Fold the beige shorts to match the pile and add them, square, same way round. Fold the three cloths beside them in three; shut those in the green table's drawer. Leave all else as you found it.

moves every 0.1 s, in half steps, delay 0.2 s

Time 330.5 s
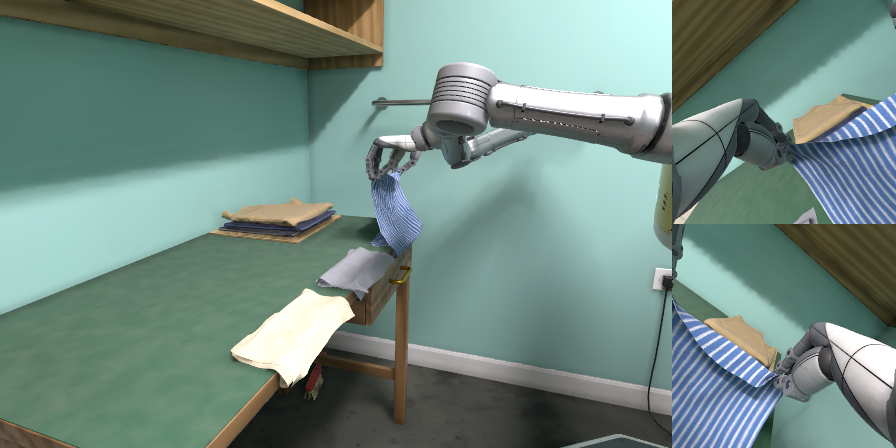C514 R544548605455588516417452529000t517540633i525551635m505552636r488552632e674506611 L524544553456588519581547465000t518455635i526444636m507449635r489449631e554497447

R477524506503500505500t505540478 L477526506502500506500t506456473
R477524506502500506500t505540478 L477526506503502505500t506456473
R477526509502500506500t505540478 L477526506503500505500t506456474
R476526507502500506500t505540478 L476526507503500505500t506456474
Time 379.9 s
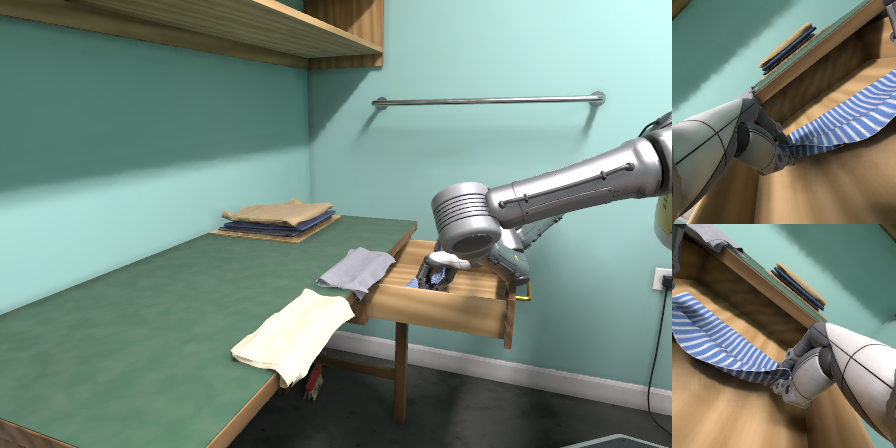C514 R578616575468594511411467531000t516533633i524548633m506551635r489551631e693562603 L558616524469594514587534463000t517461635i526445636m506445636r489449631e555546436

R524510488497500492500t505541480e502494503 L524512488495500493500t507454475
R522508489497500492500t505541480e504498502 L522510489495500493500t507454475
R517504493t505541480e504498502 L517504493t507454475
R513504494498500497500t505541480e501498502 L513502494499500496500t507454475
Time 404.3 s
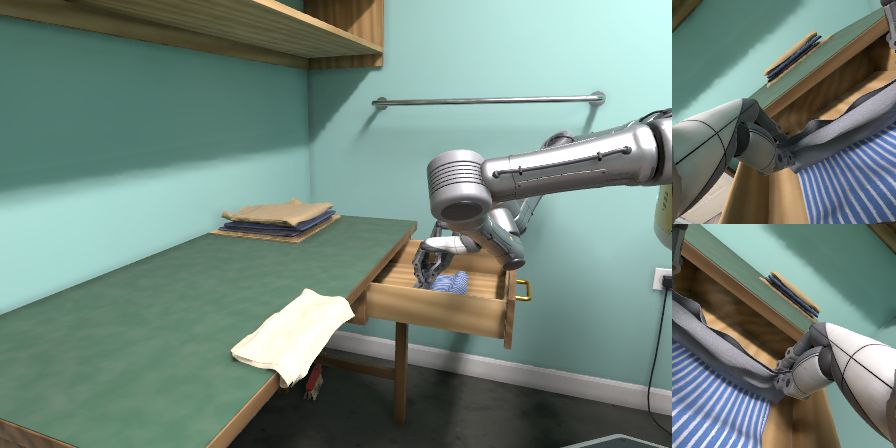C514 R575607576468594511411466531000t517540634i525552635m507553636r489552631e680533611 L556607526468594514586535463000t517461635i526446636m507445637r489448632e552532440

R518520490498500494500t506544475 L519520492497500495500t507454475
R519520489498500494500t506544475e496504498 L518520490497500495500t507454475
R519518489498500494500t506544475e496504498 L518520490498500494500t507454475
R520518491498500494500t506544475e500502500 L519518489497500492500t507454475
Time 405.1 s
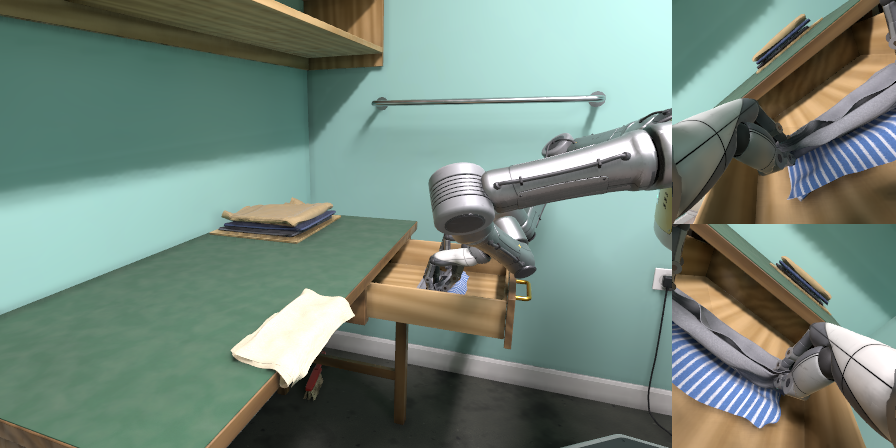C514 R583616573475597509409474532000t517540634i525552635m507553636r489552631e681535611 L564616522476597510589526462000t517461635i526446636m507445637r489448632e553538440

R513504494t506544475 L514504492498500497500t507454475
R508502494t506544475 L509502496t507454475
R505500497t506544475 L505500497t507454475
Rt506544475 Lt507454475
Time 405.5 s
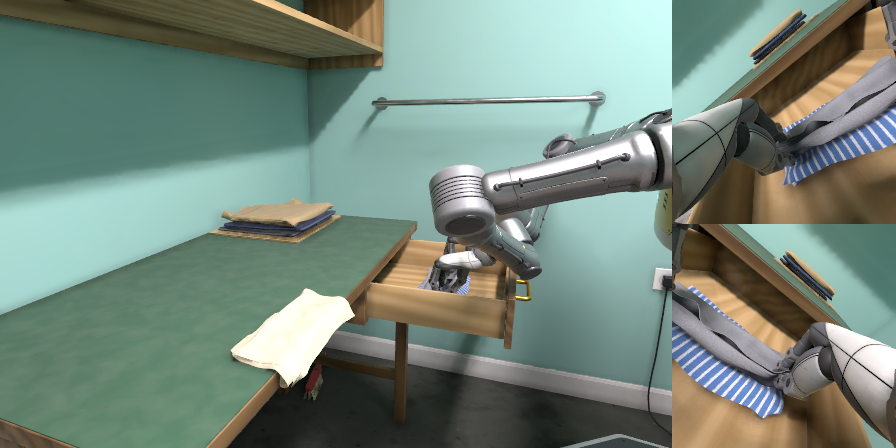C514 R586617572479597508408477532000t517540634i525552635m507553636r489552631e682536611 L567618521479597509590523462000t517461635i526446636m507445637r489448632e554539440

Rt506544475 Lt507454475
Rt506544475 Lt507454475
R502498499t506544475 Lt507454475
R505498497t506544475 L503498498t507454475
R508498497t506544475 L507500495501500502500t507454475
R509498496501500502500t506544475 L509500491t507454475
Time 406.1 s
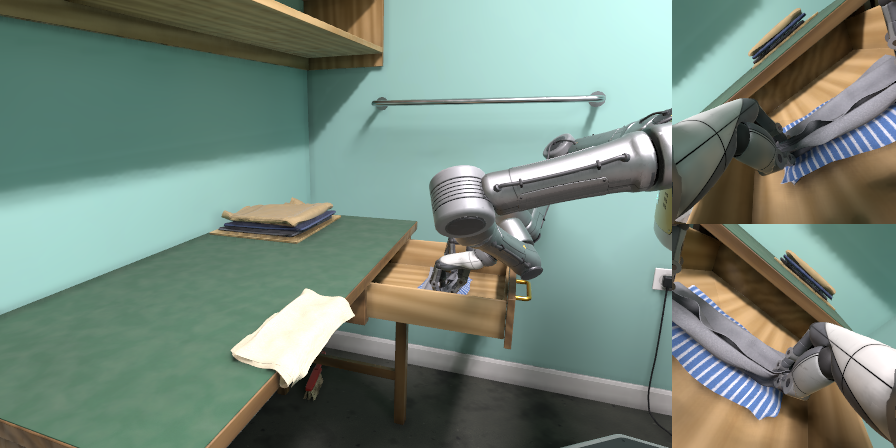C514 R587618572479597508408477532000t517540634i525552635m507553636r489552631e682536611 L567618521479597509590523462000t517461635i526446636m507445637r489448632e554539440

R509500496t506544475 L509500491501500502500t507454475
R508500497500500503500t506544475 L504498495501500502500t507454475
Rt506544475 Lt507454475
Rt506544475 Lt507454475
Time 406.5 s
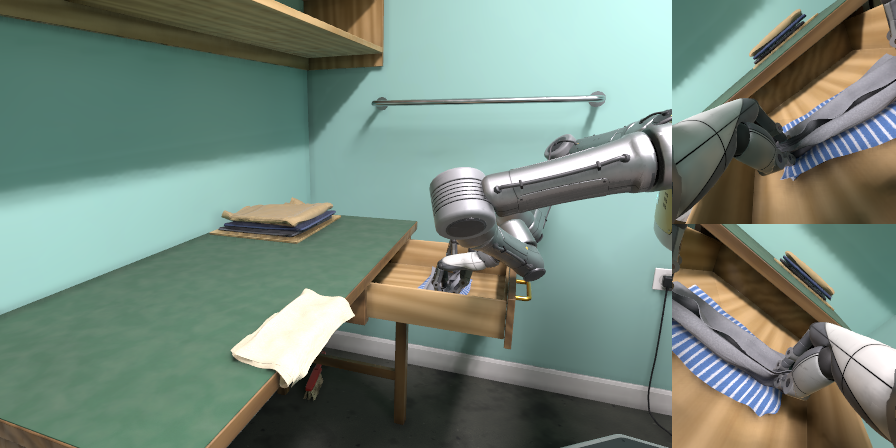C514 R588618571478597508408476532000t517540634i525552635m507553636r489552631e684536611 L569618520478597509589524462000t517461635i526446636m507445637r489448632e554540440

Rt506544475 Lt507454475
Rt506542477i492476487m498486492 L502500496t506455475i491526486m498516491r500500499
R502496496500500497500t503527487i497490495m499498496r500510502 L505498497t503471487i496512494m499504496r500491501
R505496494t498497498i501516502m500521501r500523502 L507498495499500498500t498502498i499487501m499484499r500477502
R507496495500500497500t496477500i500532501m500534502r500532500 L507496495499500496500t496523499i500471500m500473499r500470499
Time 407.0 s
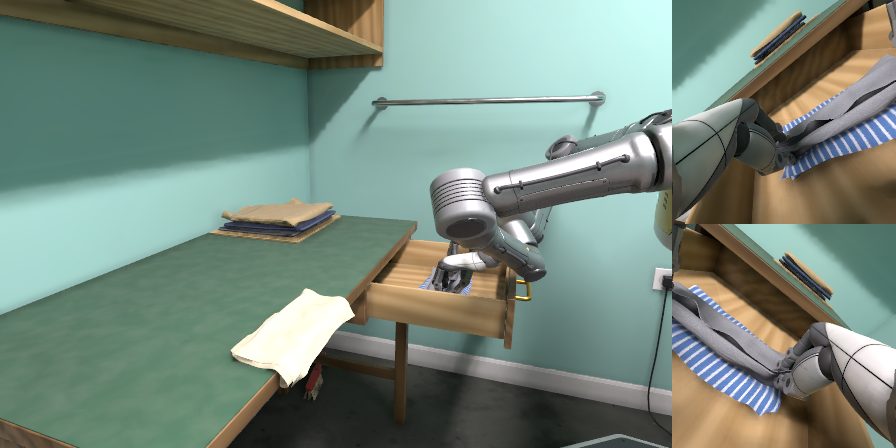C514 R589618571477597508408476532000t517540634i526552635m507553636r489552631e684537611 L569618520478597509589524462000t517461635i526446636m507445637r489447632e554541440

R508498497498500497500t495470501i499527500m500528500r500525499 L507496495499500496500t495528500i500472500m499476499r500476499
R507496495498500497500t496477501i498520498r500512498 L507496495t496522500i499479498m500483499r500488498
R508496494499500496500t499492500r500504499 L507498495498500497500t499507500i498493499m499493500r500496499
R507498495i499503499 L507498495m500498500
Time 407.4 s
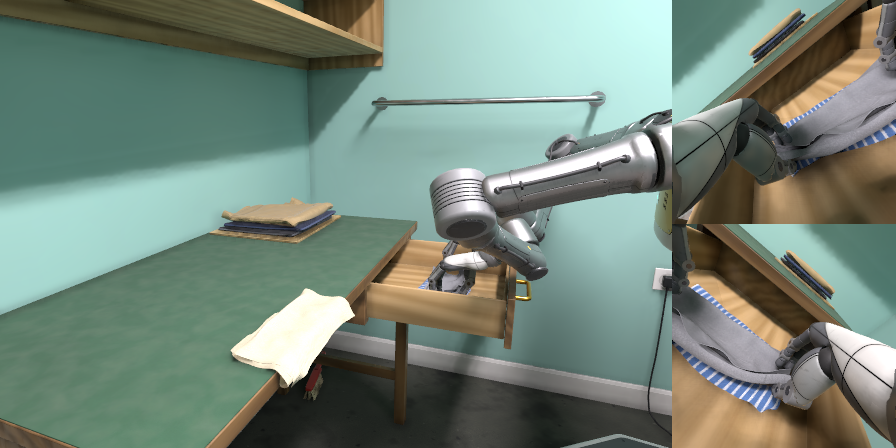C514 R590618571479598507408478532041t514523634i526579637m507582637r489582632e684536611 L570618520480598509590522462040t514477634i526421636m507421636r489418632e554540440

R507498495500500497500t500501500 L508498497498500497500
R507496495498500497500e493488500 L509498496
R507494495498500497500 L507496495499500496500
R507496495 L507496495
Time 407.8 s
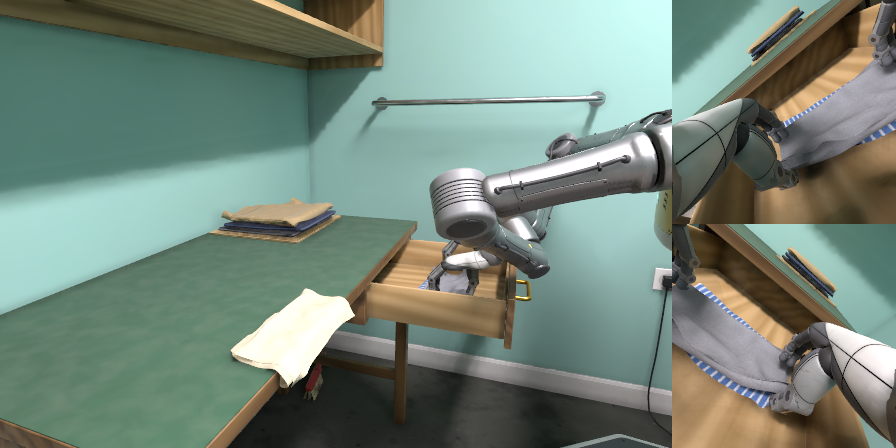C514 R591618570481598507407480532054t513515634i525586635m507586635r489586631e684535612 L571618519482598508590520462054t513485634i524414635m506414635r489414631e554540440

R508498494499500496500 L507498495499500496500
R508498497 L507498495
R508496497499500496500 L507496495498500497500
R507496495 L507496495
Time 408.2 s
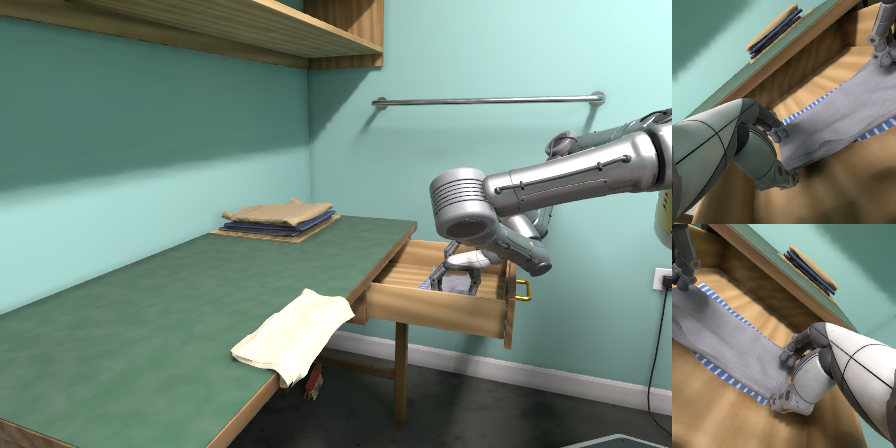C514 R593617570484598506407483533054t513516634i525586635m507586635r489586631e684533612 L573617519484599507591517461054t513484634i524414635m506414635r489414631e554540440

R507496495500500497500 L508496497499500498500
R507496495499500496500 L507498495499500496500e498492501
R507496495 L507498495
R507496495499500498500 L507496495498500497500
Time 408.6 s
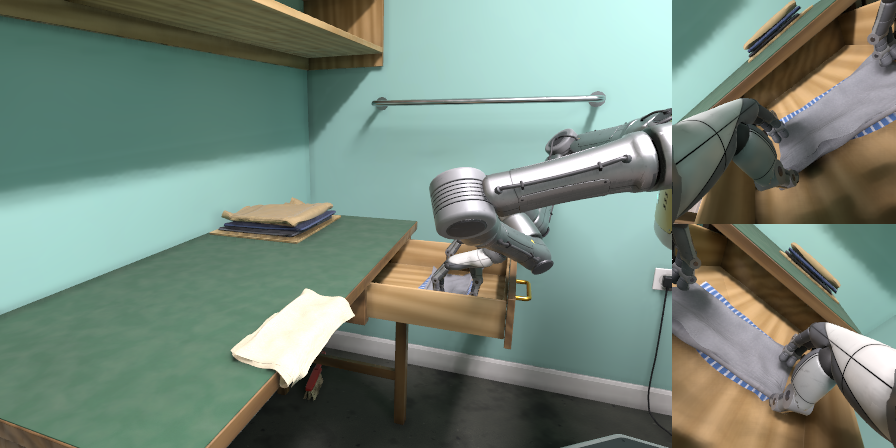C514 R594617569486599505407485533054t513516634i525586635m507586635r489586631e684532612 L574617518486599506591515461054t513484634i524414635m506414635r489414631e554540439

R507494495498500497500 L508494494
R508482494 L509482496499500498500
R508470494 L508470494500500497500
R507454495 L507454495500500500500
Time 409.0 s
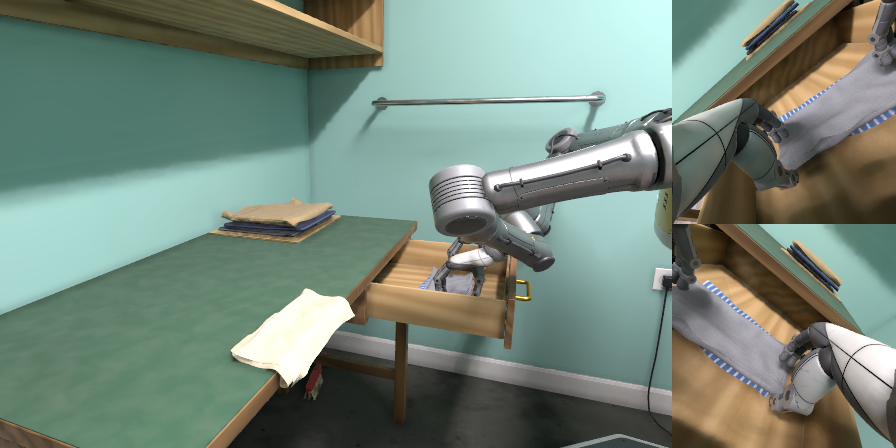C514 R595616569488599504406488533054t513516634i525586635m507586635r489586631e684531612 L576617517488599505591512461054t513484634i524414635m506414635r489414631e554539440

R503444498502500503500 L500444497502500503500e493468500
R494440499504500509500 L496440501504500509500e492464503
R488442504506500513500 L487442502506500513500e495462506
R482442505507500517500 L483444504507500517500e497472507
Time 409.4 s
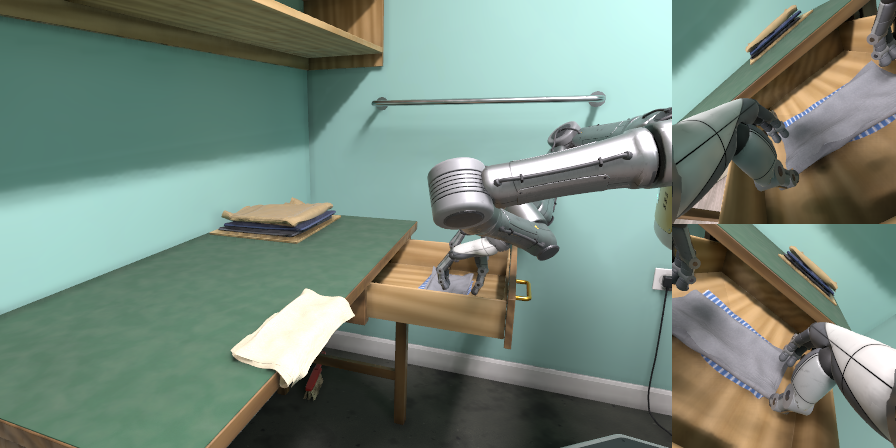C514 R597608568488599504406487533054t513516634i525586635m507586635r489586631e686526613 L577608517488599505591513461054t513484634i524414635m506414635r489414631e552535439

R478444503507500520500 L478446503509500520500e498476504
R474448501509500523500 L473448504509500523500e497476502
R470454502509500523500 L470452502509500523500e496476498
R468460503508500521500 L470460502509500520500e495480493
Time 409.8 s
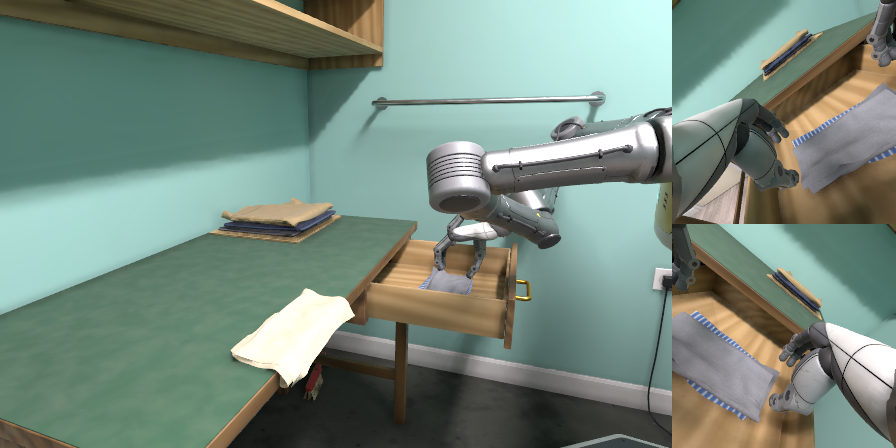C514 R593597569477597508408475532054t513516634i525586635m507586635r489586631e688522614 L573597518477597510589525462054t513484634i524414635m506414635r489414631e551528440

R470466502505500518500 L471468501507500517500e497482495
R477476499505500514500 L476476500506500513500e499486498
R483482500504500509500 L483482500504500509500
R492490499502500506500 L492490499
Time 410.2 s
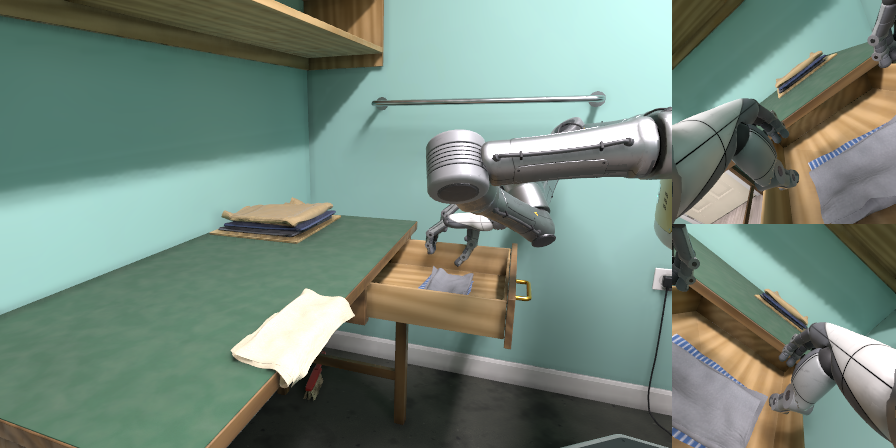C514 R586588570463592513413461530054t513516634i525586635m507586635r489586631e688523614 L566588519464592516584539464054t513484634i524414635m506414635r489414631e551524440

L496496498
L499498498501500502500
hold
hold
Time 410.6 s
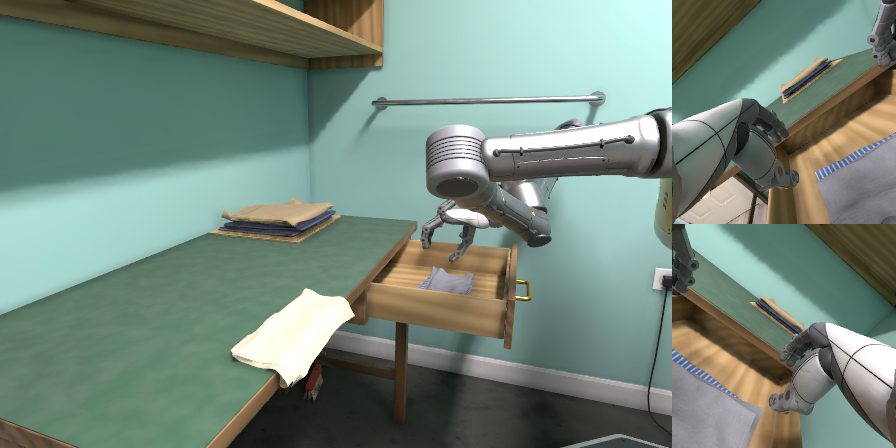C514 R583586571459590514415456530054t513516634i525586635m507586635r489586631e687524614 L563586520460590517583543464054t513484634i524414635m506414635r489414631e550522439

B500501500
B499509500
B497522500
L500498493 B495537500
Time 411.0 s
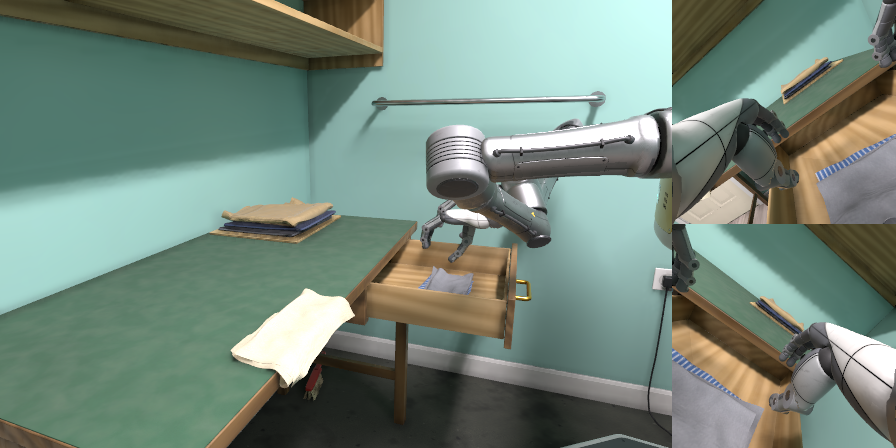C514 R583586571458590514415456530054t513516634i525586635m507586635r489586631e687524613 L563586520460590517582544464054t513484634i524414635m506414635r489414631e550522439

B493550500
B492558500
B491563500
B491562500
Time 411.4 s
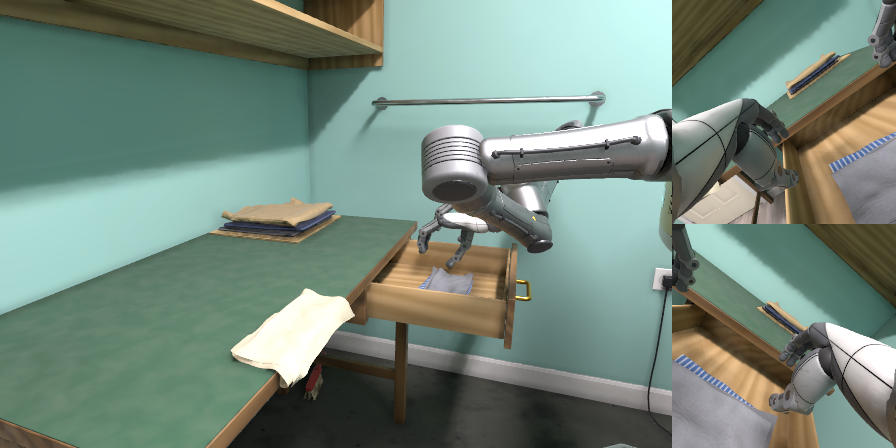C514 R578586558458590514415456530054t513516634i525586635m507586635r489586631e682524601 L558586507459590517582544465054t513484634i524414635m506414635r489414631e545522426

B492557501
B493548501
B495537500
B497523500
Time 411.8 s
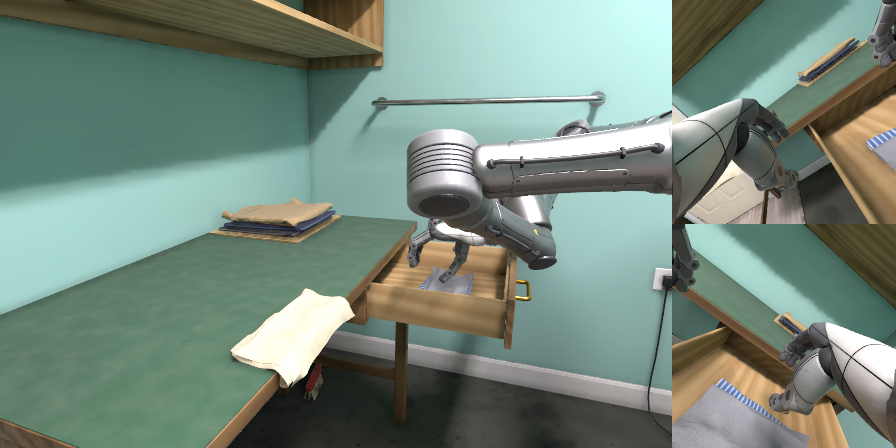C514 R569586534459590514415456530054t513516634i525586635m507586635r489586631e673524578 L549586483460590518583544465054t513484634i524414635m506414635r489414631e536522403

hold
hold
hold
hold
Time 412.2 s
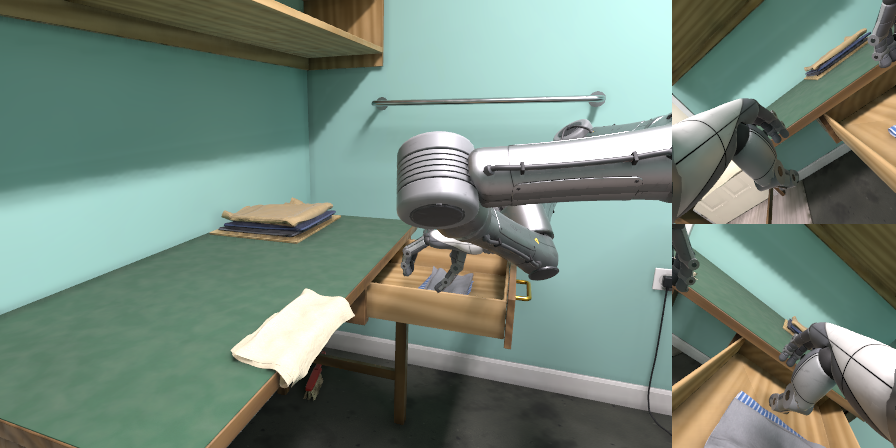C514 R565586524459590515415456529054t513516634i525586635m507586635r489586631e669524567 L545586472460590518583544465054t513484634i524414635m506414635r489414631e532522393

hold
R489494481501500502500t500499500i500501501m500501500r500501500 L489494481501500502500t500501500i501499500m500499500r500499500
R477490467502500503500t499495500i500504501m500505500r500505500 L477490467502500503500t499504500i501496500m500495500r500495500
R461486449502500506500t499492500i500508500m500508500r500508500 L461488449503500505500t499507500i500492500m500492500r500492500e487482440
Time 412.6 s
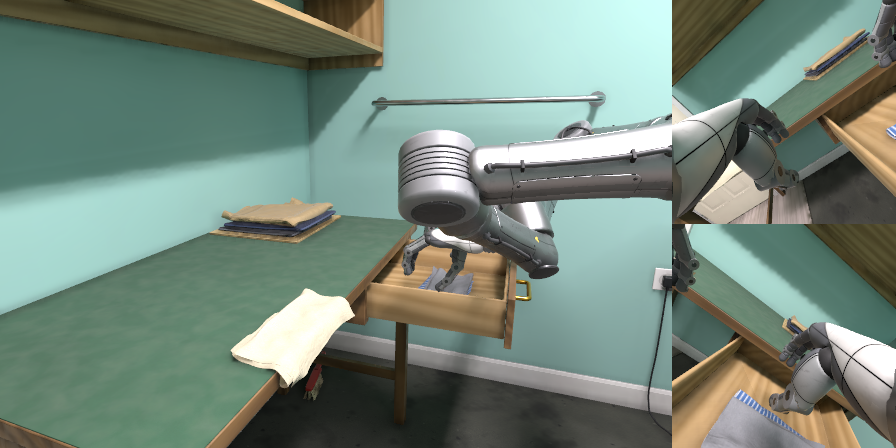C514 R565586525459590514415456530054t513516634i525586635m507586635r489586631e669524568 L545586474460590517583544465054t513484634i524414635m506414635r489414631e533522393

R452484436503500508500t498490500i500510500m500510500r500510500 L453486437503500508500t498510500i500490500m500490500r500490500e488478430
R448482429504500509500t498489500i500511500m500511500r500511500e414528472 L449484431504500509500t498511500i500489500m500489500r500489500e490474419
R449484428504500509500i500508500r500508500e414526468 L450486430504500509500t499509500i500492500m500491500r500492500e493478417
R451488427504500509500t499495500r500505500e415528462 L450488430503500508500i500495500m500495500r500495500e498478413
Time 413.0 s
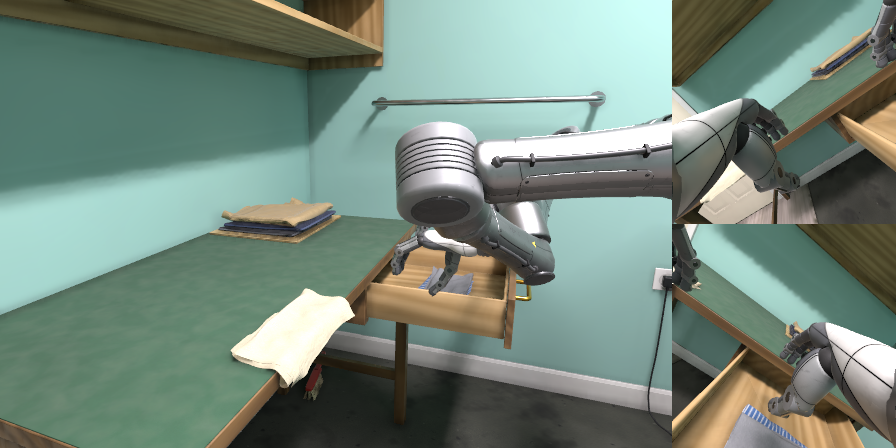C514 R558584516455588515417453529069t512509634i525594635m507594635r489594631e658529565 L538584465456588519581548465068t512491634i525407635m506407635r489406631e530519382

R454492427504500509500e418532457 L452492429503500508500e502482413
R454494427504500509500e422530455 L454494427503500508500e505482413
R455496426503500508500e423530449 L454498425503500508500e511484414
R455498426503500508500e428530446 L455500426505500507500e513486415
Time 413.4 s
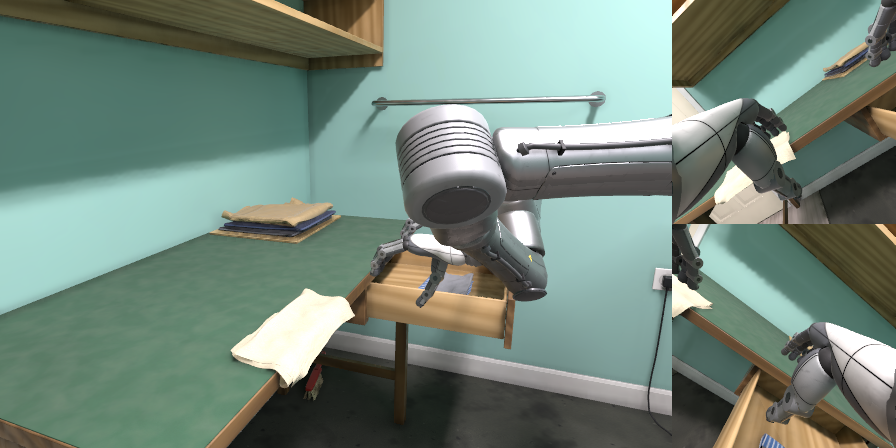C514 R548582501450585518420447528085t510500634i525602636m507601635r488602632e641534558 L528582451451585521578553466085t510500634i525398635m507398635r489398631e530515365

R455500426503500508500e431528444 L455500426505500507500e517486417
R457502425503500508500e433526440 L457502425503500508500e521486419
R460504426502500506500e438528436 L457504425502498506500
R460504426502500506500e442524435 L458506427502498506500e531500415
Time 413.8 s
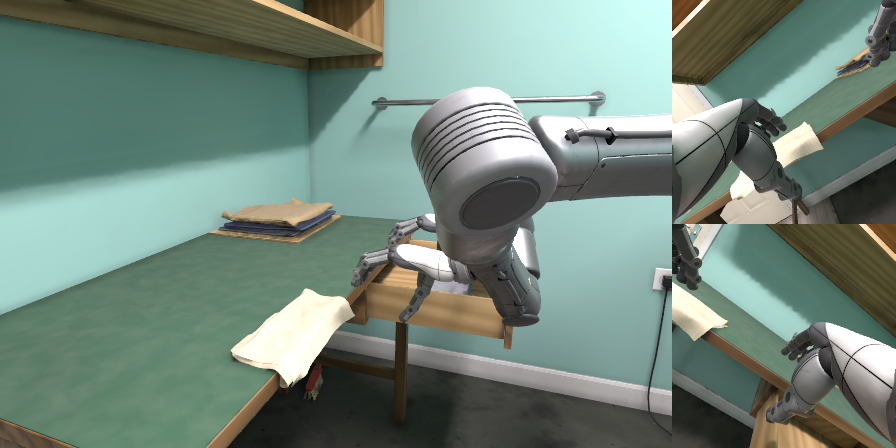C514 R538581486446582519423442527085t510500634i525602636m507601635r488602632e626540547 L518581436447582523575558468085t510500634i525398635m507398635r489398631e533511347

R460506426502500506500e444522432 L460506426502500506500e535504411
R460506426503500508500e449520431 L459506424502500506500e536498423
R460506426503500508500e452518429 L459506424503500505500e534488434
R461510427502498506500e457518428 L460508426503500505500e532488445
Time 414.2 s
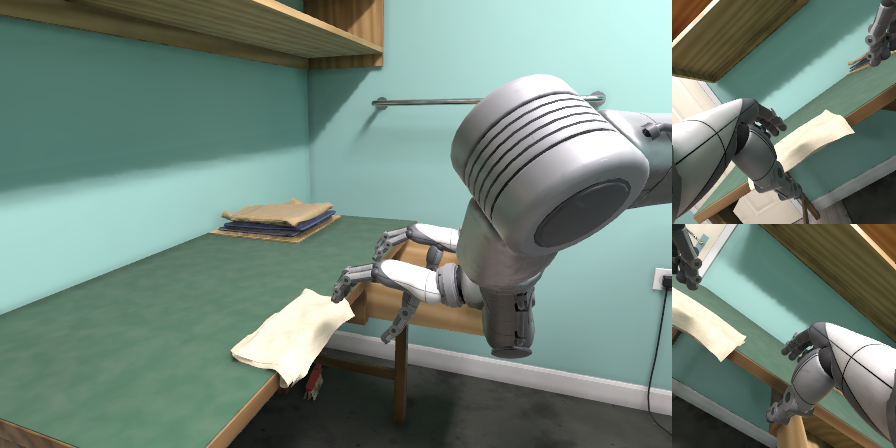C514 R529583471443579521425439526085t510500634i525602636m507601635r488602632e614545533 L509583420444579524572561469085t510500634i525398635m506398635r489398631e539510329

R461510427502498506500e461516427 L459510428503500505500e538496446
R466512434e466516431 L464510435502500506500e533504450
R470510443501500504500e473514438 L470510443
R477508457501500504500e481510452 L476510456502500503500
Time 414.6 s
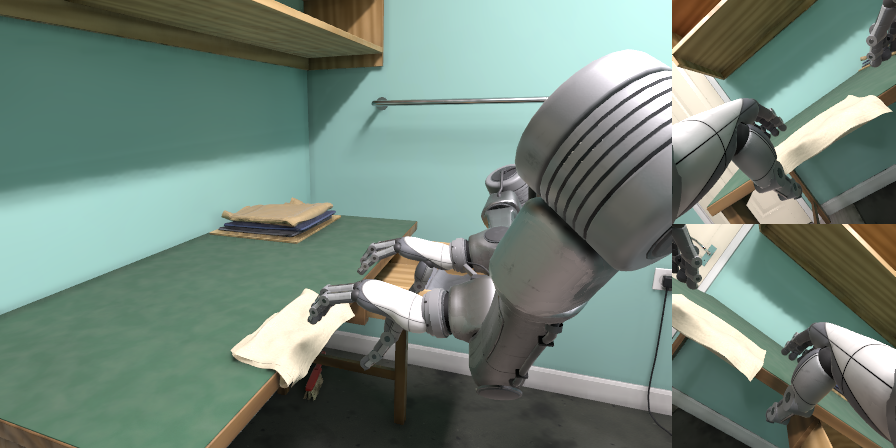C514 R520585456439576522428435525085t510500634i525602636m507601635r488602632e605549518 L501585405441576526570565470085t510500634i525398635m506398635r489398631e547508316

R484506470e486508463 L484506470
R493504483e493504480 L491502484
hold
L503498500
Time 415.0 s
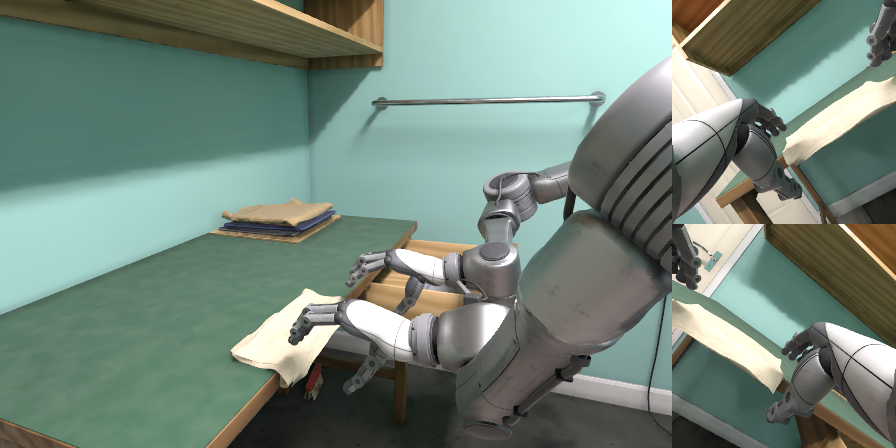C514 R515587446437575523429433524085t510500634i525602636m507601635r488602632e601551507 L495587395439574527568567471085t510500634i525398635m506398635r489398631e551508310

hold
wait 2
R502498503 L504496502
R503498505 L503496505
hold
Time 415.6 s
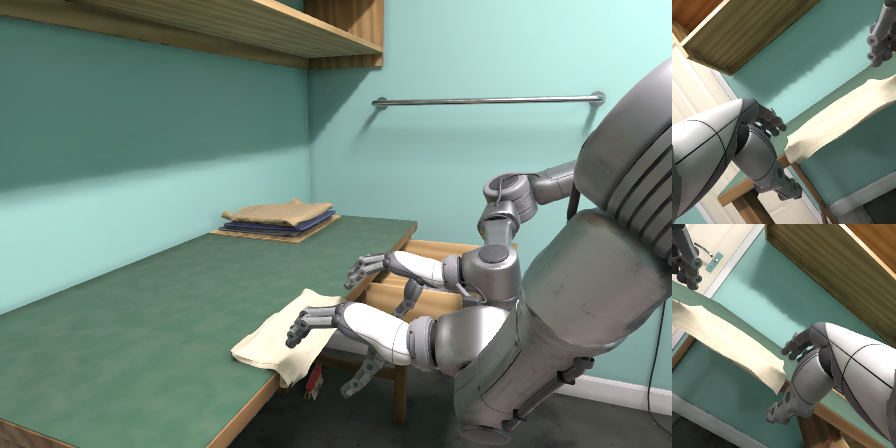C514 R514587445437575523429433524085t510500634i525602636m507601635r488602632e600551506 L494587394439575527569567471085t510500634i525398635m506398635r489398631e551508310

hold
hold
R498502504501500504500 L498504504501500504500
R491508509503500508500 L491508509503500508500
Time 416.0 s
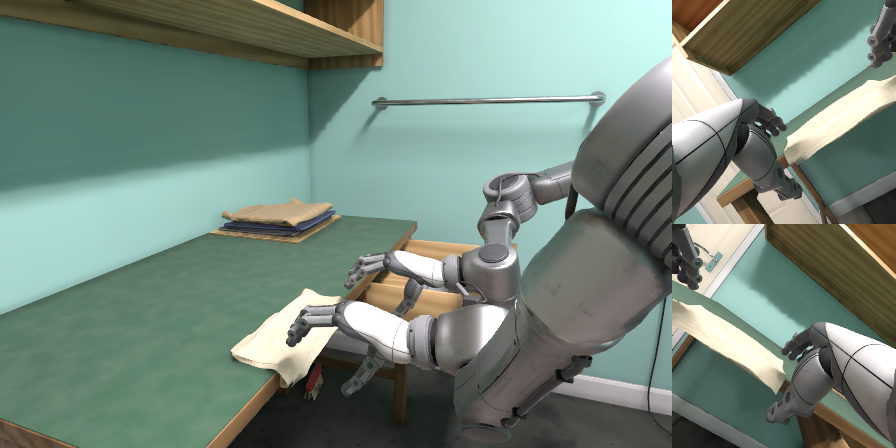C514 R514587445437575522429433524085t510500634i525602636m507601635r488602632e601551507 L495587395439575527569567471085t510500634i525398635m506398635r489398631e551508310

R485514513504500512500 L482514515505500511500
R479516515505500514500 L474516518505500514500
R474516516506500515500 L471518518506500515500
R472514515506500515500 L470516516507500517500
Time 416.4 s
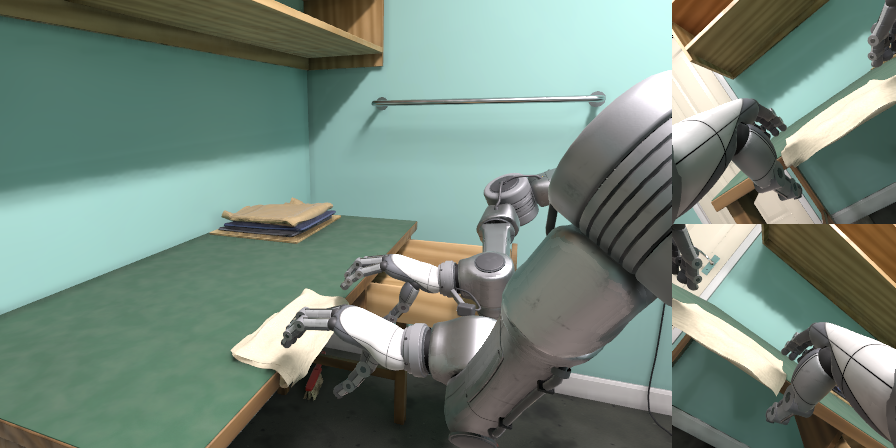C514 R512589447433570524434429523085t510500634i525602636m507601635r488602632e601552507 L491589397435570529565571472085t510500634i525398635m506398635r489398631e549511313

R469514515504498517500e496506483 L469514515506500515500
R467512516504498517500e495504482 L469512515506500515500
R467506516504500512500e493502480 L466506514505498511500
R467502516503500508500 L465502517503500508500
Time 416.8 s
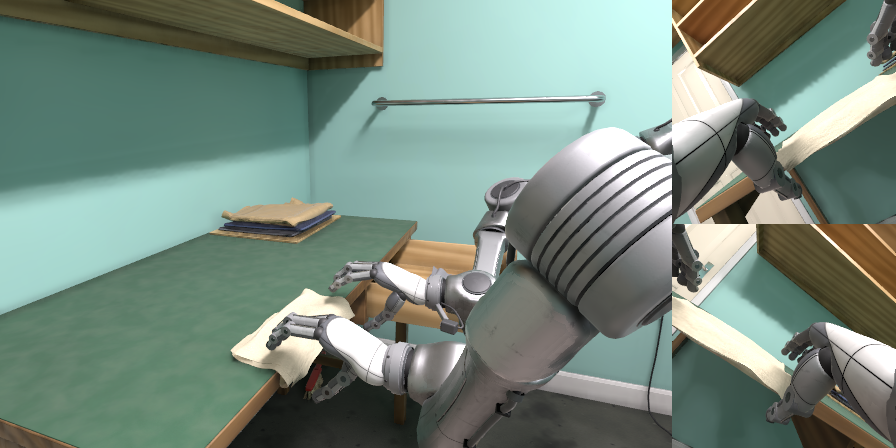C514 R505593450425561526442421520085t510500634i525602636m507601635r488602632e601554504 L484593400428561531556579475085t510500634i525398635m506398635r489398631e545519318

R469498515 L467498516
R472498512 L472498512e489502520
R480496509 L480496509e489498520
R486496508 L486496508e492500516
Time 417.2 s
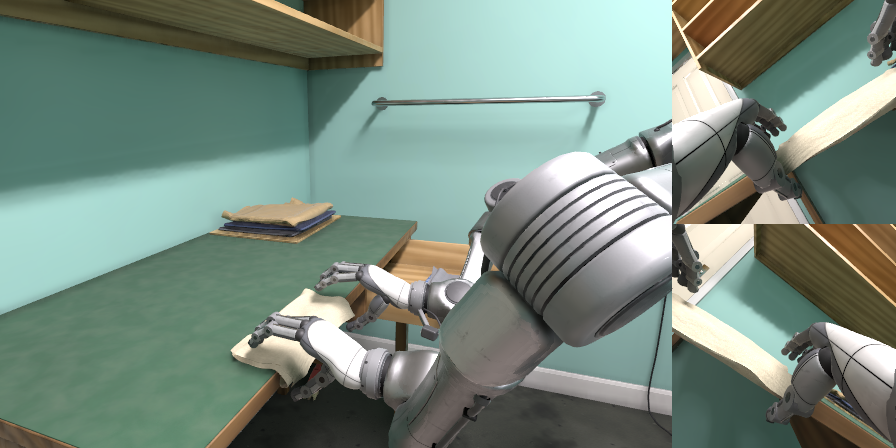C514 R497593453423557527446418518085t510500634i525602636m507601635r488602632e600555501 L477594403425557533553582477085t510500634i525398635m506398635r489398631e543523323

Le496502508
R500498503
L503496500
R503498500
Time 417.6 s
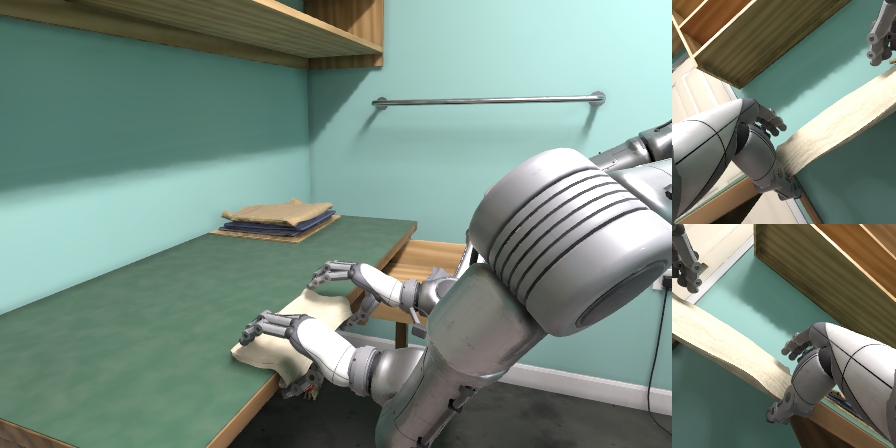C514 R494593454423557527446418518085t510500634i525602636m507601635r488602632e599554500 L474594404425557533553582477085t510500634i525398635m506398635r489398631e541523325

Rt500501500i500499500m500498500r500499500 Li500502500m500502500r500502500
R504498499t501504500i500495500m500495500r500496500 L504498499t501496500i500505500m500505500r500505500
R506498498 L508498497m500505500r500505500
R509496499t501504500i500496500m500495500r500496500 L510496498i500505500m500505500r500505500
R509496499t501504500i500495500m500495500r500495500 L510496498t501497500i500505500m500505500r500505500
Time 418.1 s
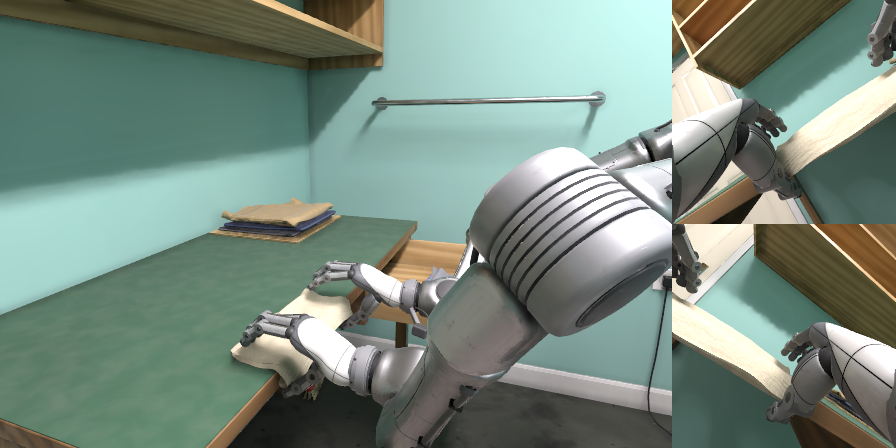C514 R494593454423557527446418518080t511502634i525599636m507598635r488600632e599554500 L474594404425557533553582477080t511498634i525402635m506402635r489401631e541522325

R509498499t501504500m500495500 L510496498t501496500i500505500m500505500r500505500
R510498498t501504500i500495500m500495500r500495500 L510498498i500505500m500505500r500505500
R510496498t501504500i500495500m500495500r500495500 L510496498t501496500i500505500m500505500r500505500
R510496498t501504500i500495500m500495500r500495500 L512496496t501496500i500505500m500505500r500505500
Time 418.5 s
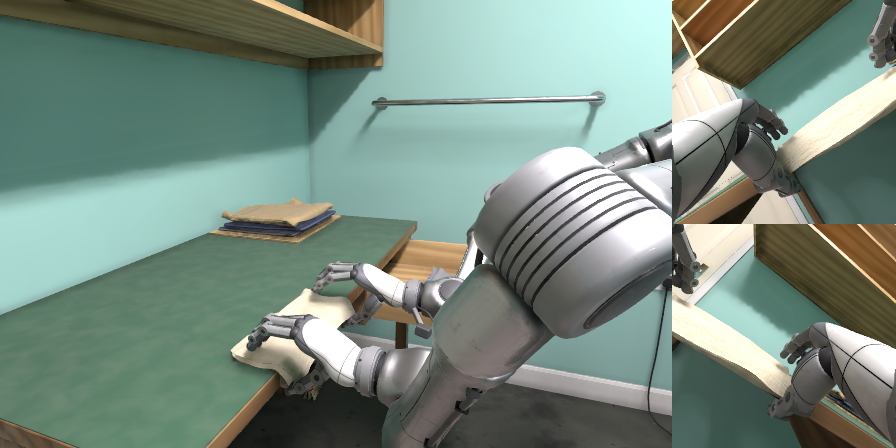C514 R496593454423557527446418518069t511507634i525593635m507592635r489595631e600554500 L476593403425557533553582477069t511494634i525408635m506408635r489407631e542522324

R509496496t501504500i500495500m500495500r500495500 L512496496t501496500i500505500m500505500r500505500
R508496497t501505500i500495500m500495500r500495500 L510496498t501496500i500505500m500505500r500505500
R508496497t501505500i500495500m500495500r500495500 L509494499t501495500i500505500m500505500r500505500
R507494500t501504500i500495500m500495500r500495500 L509492499t501495500i500505500m500505500r500505500
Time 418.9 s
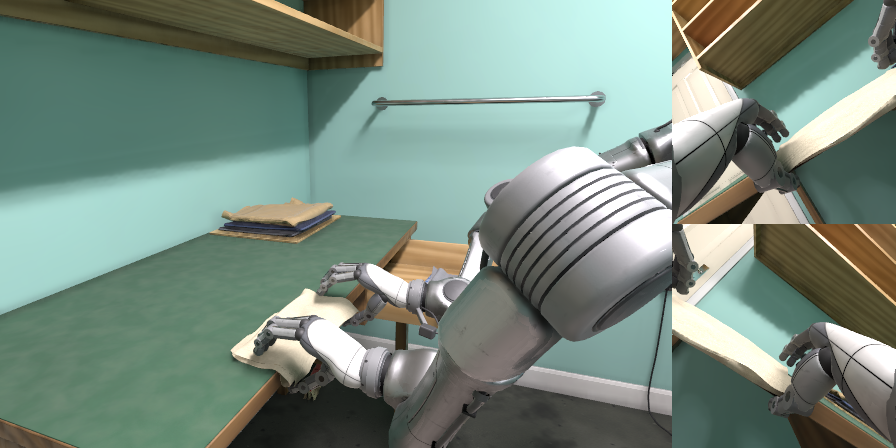C514 R497593453423557527446418518058t512512634i525587636m507586635r489588631e600555501 L478593402425557533553582477059t512489634i525414635m506414635r489413631e542522323

R507494500t501504500i500495500m500495500r500495500e498494497 L509492499t501495500i500505500m500505500r500505500
R509492499t501504500i500495500m500495500r500495500 L509492499t501495500i500505500m500505500r500505500
R508494497t501504500i500495500m500495500r500495500 L509492499t501496500i500505500m500505500r500505500
R508494497t501504500i500495500m500495500r500495500 L509492499t501496500i500505500m500505500r500505500
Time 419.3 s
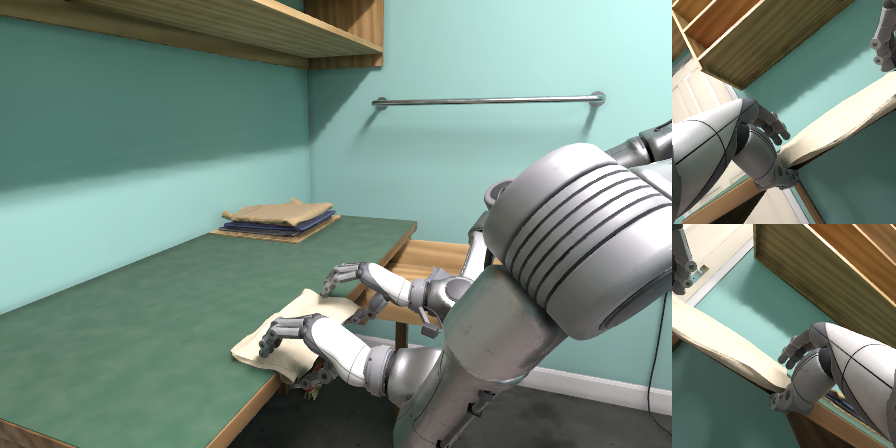C514 R498592453423557527446418518047t513517634i525581636m507580635r489582632e600554501 L479592402425557533553582477047t513483634i525420635m506420635r489420631e543521322

R509492499t501504500i500495500m500495500r500494500 L509490499t501496500i500505500m500505500r500505500
R509492499t501504500i500495500m500495500r500495500 L509490499t501496500i500505500m500505500r500505500
R509492499t501504500i500495500m500495500r500494500 L509490499t501495500i500505500m500505500r500505500
R506492498t501504500i500495500m500495500r500494500 L506492498t501496500i500505500m500505500r500505500
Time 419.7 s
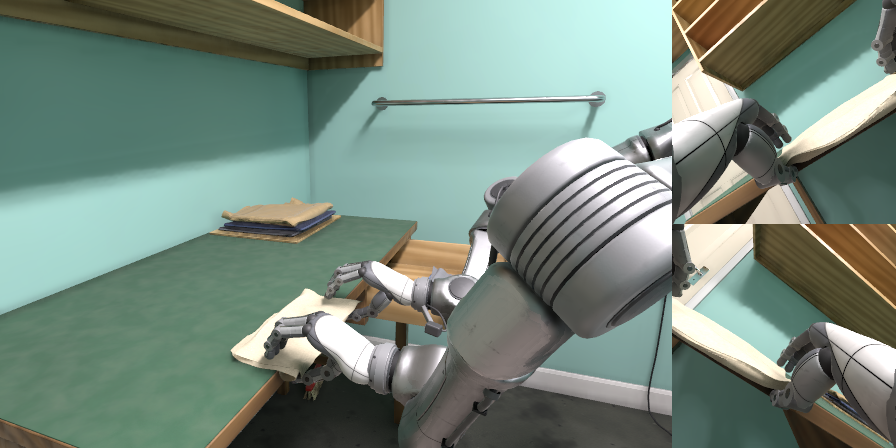C514 R500591452423557527446418518035t514522634i525574636m507573635r489575632e600554502 L480591402425557533553582477035t514478634i525427635m506427635r489426631e543521322

R507492500t501504501i500494500m500495500r500494500 L506492498t501496500i500505500m500505500r500505500
R507490500t501504501i500494500m500495500r500494500 L507490500t501496500i500505500m500505500r500505500
R507490500t501505500i500494500m500494500r500494500 L506490501t501496500i500505500m500505500r500505500
R504490499t501506500i500494500m500494500r500494500 L503490500t501496500i500506500m500505500r500505500
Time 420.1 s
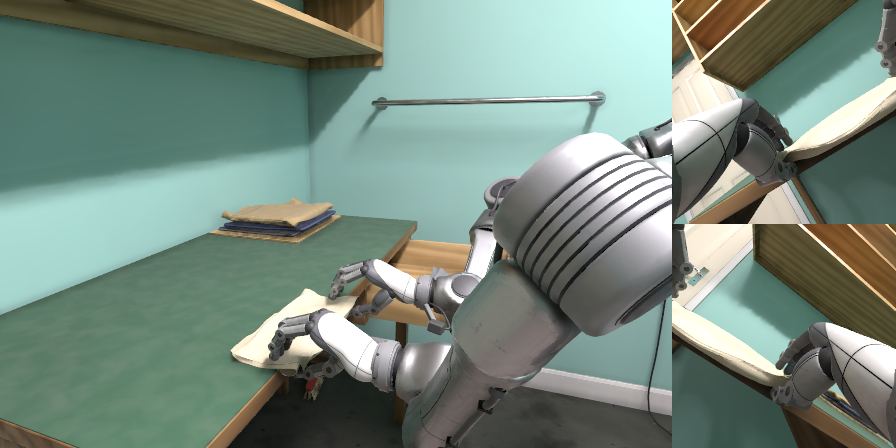C514 R501590452423557527446418518024t515527634i525567636m507567636r489568632e600553502 L481590401425557533553582477024t515473634i525433636m506433635r489432631e544520321

R503492500t501506500i500494500m500494500r500494500 L502492499t501495500i500506500m500505500r500505500
R502492499t501505500i500494500m500494500r500494500 L503492500t501495500i500506500m500505500r500505500
R500492500t501506500i500494500m500494500r500494500 L501492502t501496500i500506500m500505500r500505500
Rt501506500i500493500m500494500r500494500 L500492503t501496501i500506500m500505500r500505500
